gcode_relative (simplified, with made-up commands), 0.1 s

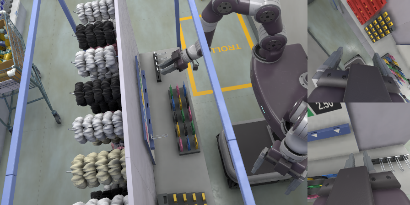R 531 -251 156, 86 1 -50, 1 -100 -1, 29. L 272 396 391, 28 27 -92, 71 -71 1, 94. Base. Camera 551 585 1246, 4 -51 -86, -99 12 -12

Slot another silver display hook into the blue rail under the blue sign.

T1 G91 G1 X0.5 Y-19.4 Z-13.9
T2 G91 G1 X0.0 Y-0.4 Z0.1
